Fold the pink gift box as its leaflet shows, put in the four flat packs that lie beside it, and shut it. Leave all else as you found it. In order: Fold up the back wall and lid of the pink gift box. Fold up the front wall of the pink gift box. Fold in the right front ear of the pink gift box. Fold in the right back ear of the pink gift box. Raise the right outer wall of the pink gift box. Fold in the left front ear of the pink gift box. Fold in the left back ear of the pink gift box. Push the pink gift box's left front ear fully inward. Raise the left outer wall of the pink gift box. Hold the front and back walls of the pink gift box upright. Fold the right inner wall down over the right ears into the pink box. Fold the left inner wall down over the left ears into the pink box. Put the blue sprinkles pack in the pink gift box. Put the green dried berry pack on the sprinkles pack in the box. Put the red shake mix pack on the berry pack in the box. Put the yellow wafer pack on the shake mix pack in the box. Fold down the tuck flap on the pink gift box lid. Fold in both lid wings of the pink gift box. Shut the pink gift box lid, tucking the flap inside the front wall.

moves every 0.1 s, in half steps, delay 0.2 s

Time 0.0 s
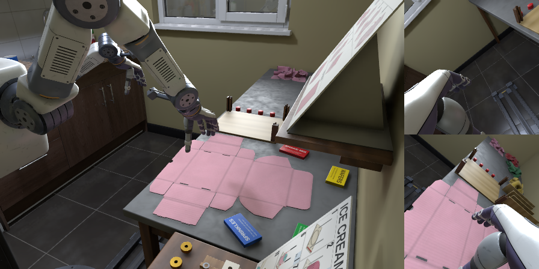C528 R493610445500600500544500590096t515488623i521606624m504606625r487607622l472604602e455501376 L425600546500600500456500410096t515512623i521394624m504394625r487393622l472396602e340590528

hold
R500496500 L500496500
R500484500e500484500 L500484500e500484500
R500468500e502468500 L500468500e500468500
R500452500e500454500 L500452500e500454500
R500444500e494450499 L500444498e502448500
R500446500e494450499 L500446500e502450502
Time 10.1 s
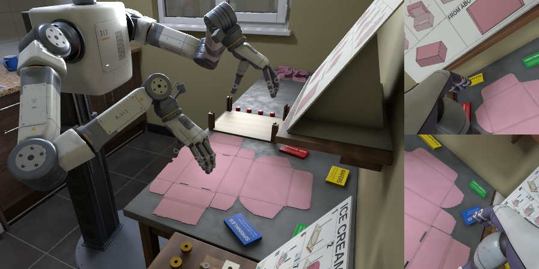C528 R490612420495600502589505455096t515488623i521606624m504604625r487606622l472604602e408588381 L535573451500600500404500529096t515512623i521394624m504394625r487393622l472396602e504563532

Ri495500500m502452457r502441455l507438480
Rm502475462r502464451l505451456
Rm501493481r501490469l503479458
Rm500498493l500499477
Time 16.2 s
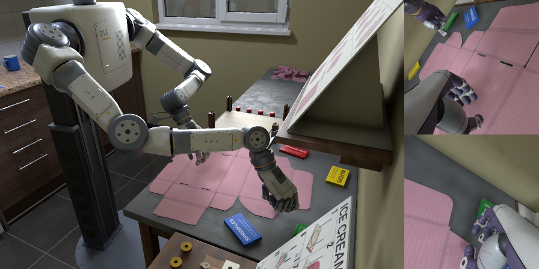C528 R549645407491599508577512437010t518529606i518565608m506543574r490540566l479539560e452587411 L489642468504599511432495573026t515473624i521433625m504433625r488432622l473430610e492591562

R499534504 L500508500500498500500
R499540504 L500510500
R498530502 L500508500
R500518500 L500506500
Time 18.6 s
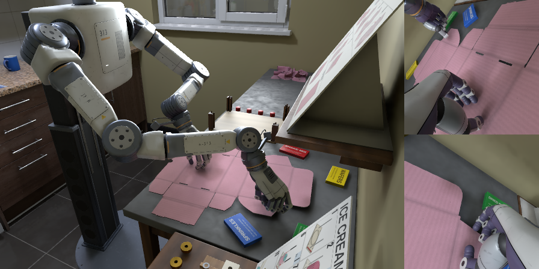C528 R545645410492599507577511437015t518529606i516575611m506543574r490540566l479539560e447590408 L490647467505600509431497572025t515476625i521439624m504433625r488432622l473430610e489594562

R470456519i504477490 Lt500495499i503479504
R487492510i504476489 Li503478504
R514534500i504478490 Li503477503
R535562491i504481492 Li503476503
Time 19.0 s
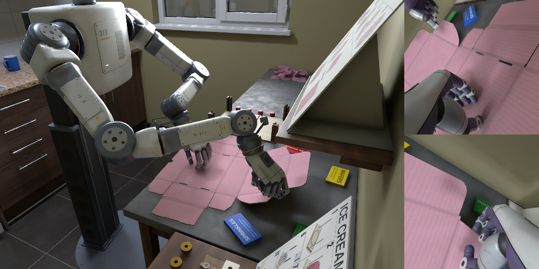C528 R541633411493600506576510436012t518529606i517569608m506543574r490540566l479539560e445589404 L490647467505600509431497572024t515474625i521438624m504433625r488432622l473430610e489594562

R539566490 Li503475504
R526548496 Li503474504
Ri497506504 Lt501500500i503473503
Ri497514508 Lt500502500i503473503
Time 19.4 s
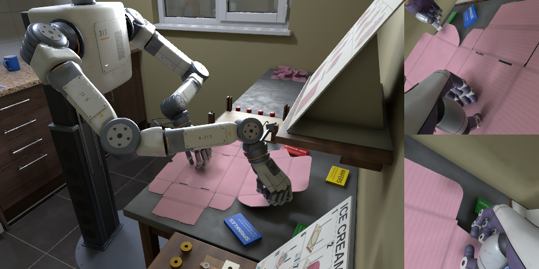C528 R546643409490599508577512437002t518529606i521550600m506543574r490540566l479539560e450588410 L489647467505600508431498572021t515471624i521438624m504433625r488432622l473430610e489594562

R505504495i497513507 Li503473503
Ri498508503 Lt500502501i503472503
R505516495
R505532493 Li503471502
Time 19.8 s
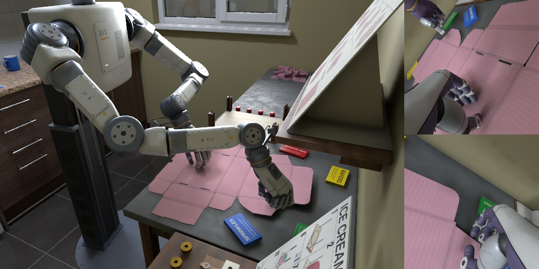C528 R547643408491599507577512437009t518529606i518562607m506543574r490540566l479539560e450588410 L489647467506600508431498572023t515472624i521437624m504433625r488432622l473430610e489594563

R501540492500502502500 Lt500502500
R499526496 Li503471502
R498512502 Lt500503500
R495508505 Lt500504501
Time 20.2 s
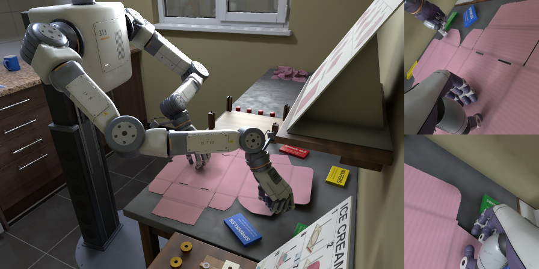C528 R547648408491599507576512436010t518529606i518565608m506543574r490540566l479539560e450589411 L489647467505600508431498573023t515472624i521436624m504433625r488432622l473430610e489594563

R493494505 Li504471503
R489470506i500496499
R485448506e483494470 Lt500504501
R479440507i501492498 Lt499504501
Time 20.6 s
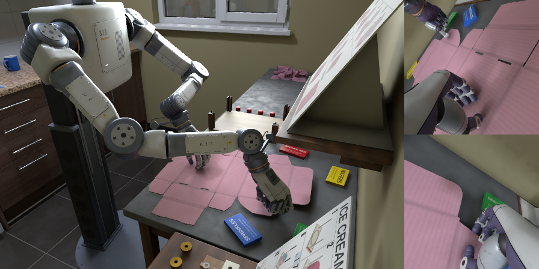C528 R545646409491599507576511436012t518529606i517570609m506543574r490540566l479539560e448590410 L489647467505600508431498573023t515472624i521436624m504433625r488432622l473430610e489594563

R471440510i502491497 Lt499505501i503470503
R466444513502498502500i502490497
R460454516502494502500i502490496
R454460519502490502500i501489496 Li503469502
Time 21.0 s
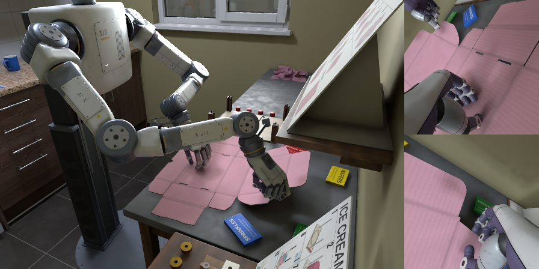C528 R541633411492599507576511436012t518529606i517569609m506543574r490540566l479539560e445589403 L489647467505600508431498573023t515473624i521436624m504433625r488432622l473430610e489594562

R449468522500488502500i501490496 Li504468502
R447474524500486500500i501491497 Lt500505500
R447482524500482498500 Lt500506501i504468502
R447488524497478496500 Li504467502
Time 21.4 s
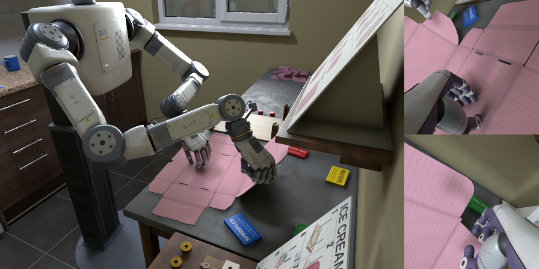C528 R531624414492599506580510441009t518529606i518563606m506543574r490540566l479539560e438590398 L489647467505600508431498573023t515473624i521436624m504433625r488432622l473430610e489594562

R456502517495474495500i500498500
R469518507495468491500i500500501 Lt500503500
R476528500497464490500t500498500i499504502e446498466 Lt500503500
R477528497499462494500i499505501 Lt500502500i504467501
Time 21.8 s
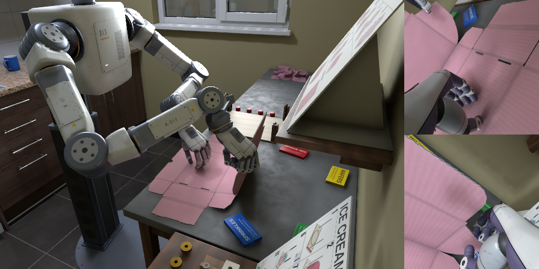C528 R522621418496600502589505454007t518529606i518559605m506543574r490540566l479539560e428592392 L489647467505600508431498573026t515475625i521436624m504433625r488432622l473430610e489594563

R484522498499470496500i499505501
R494516499500484498500t500499500i499503501 Lt501496499i501489502
R502510498500494500500i499502500 Lt501492499i500499502m500501500
Lt501486497i500503500m500503499
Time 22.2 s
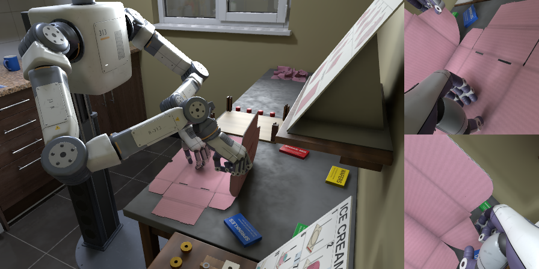C528 R517624419500600500596500474012t517528606i518565607m506543574r490540566l479539560e421591387 L489647467505600508431498573027t515476624i521435624m504433625r488432622l473430610e489594563

R503508495 Lt502480495i500505500m500504499
Lt503482496
R502506498500496502500t499497500i499503500 Lt502492498i500501501m500501500
R497504496500482502500 Lt499513504i501491504m500495502
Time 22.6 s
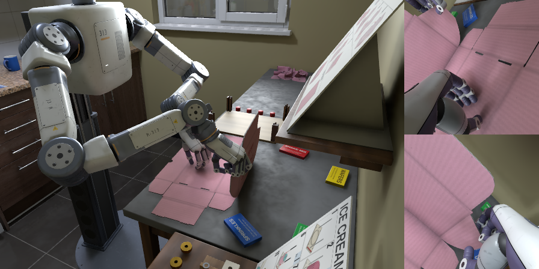C528 R517625418501600500597499476013t518527606i517568608m506543574r490540566l479539560e420591387 L490647466505600508431497572010t515464621i520440622m504436624r488432622l473430610e489594562

R493504495500468500500t499495500i499505500 Li501488504m500493502
R491504493502462500500i500502500 Lt499513503i502487504m500493502
R495504493502466500500t500495500i500504500 Lt500513503i502486504m500494502
R499504494500480502500t500497500 Lt500514503i502485505
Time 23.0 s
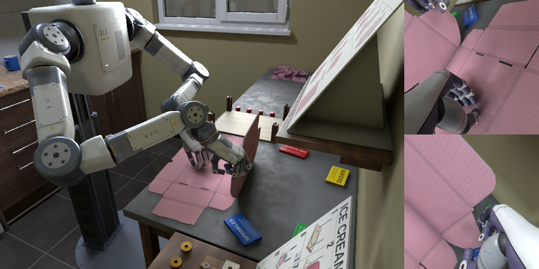C528 R516625418501600499600499491020t517523606i516573608m506543574r490540566l479539560e417588383 L490647466505600508431498572012t515464622i520440623m504435624r488432622l473430610e489594562

Rm500501500 Lt500514503i502484505m499495502
Lt500514502i502482504
L504502497500500500500t500512502i502481504
L504502497i502480504
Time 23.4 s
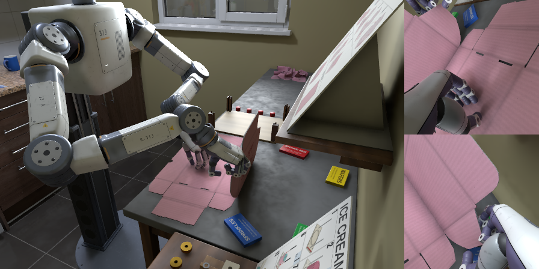C528 R515625417500600500600500503025t517520606i516576608m506544574r490540566l479539560e416587382 L490647467505600508431498572021t515472624i521439624m504432625r488432622l473430610e489594562

Ri500498499m500499500 Lt500502501i502481503m500500501
Lt500494499m501503499
R500502500 Lt500493499i501492501
Lt500494499i500494500
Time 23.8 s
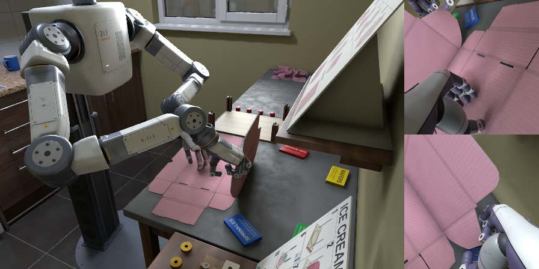C528 R516625417500600500600500503025t517519606i516576607m506544574r490540566l479539560e417587382 L490646466506600507431499573038t515481626i522427627m503429627r488432622l473430610e489594562

R500504498500498500500t499499500i499500500 L502510500i500496500m500501500
R499506492500486502500t499498500m499500501 L499526504507500503500i500497500
R498508484503470504500t500498500i499501500 L495544509509500505500i500498500
R499510482503462504500 L494550513511498504500i500499500
